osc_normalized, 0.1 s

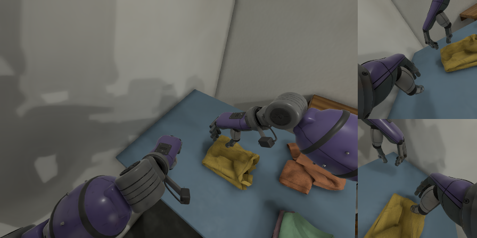R 472 -90 100, -2 2 -100, 50 86 1, 31, tips 15 24 124, 21 70 125, 4 70 125, -12 71 121. L 392 59 93, 26 -3 -97, -96 13 -26, 27, tips 15 -26 124, 21 -68 125, 4 -68 125, -13 -68 122. Base. Head 8 48. Camera 152 11 544, 66 9 -74, 14 -99 0

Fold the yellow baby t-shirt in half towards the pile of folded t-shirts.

[0.011, 0.007, 0.004, 0.000, 0.000, 0.000, 0.36, 0.000, 0.000, 0.000, 0.000, 0.000, 0.000, 0.000, 0.000, 0.000, 0.000, 0.000, 0.000, 0.000, 0.000, 0.000, 0.000, 0.000, 0.000, 0.44, 0.000, 0.000, 0.000, 0.000, 0.000, 0.000, 0.000, 0.000, 0.000, 0.000, 0.000, 0.000, 0.000, 0.000, 0.000, 0.000, 0.000]
